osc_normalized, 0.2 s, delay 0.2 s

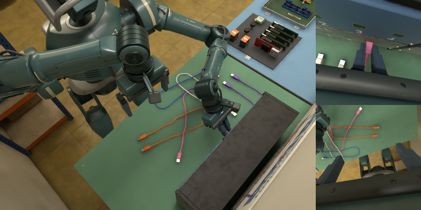R 416 -10 1230, 0 0 -100, 0 -100 0, 110. L 551 212 921, 55 8 -83, 14 -99 0, 13. Base. Camera 737 -154 1807, -43 23 -87, 60 79 -9

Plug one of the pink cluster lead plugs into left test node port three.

[0.000, 0.000, 0.000, 0.000, 0.000, 0.000, -1.00, 0.000, 0.000, 0.000, -0.001, -0.004, 0.001, 0.39, 0.000, 0.000, 0.000]
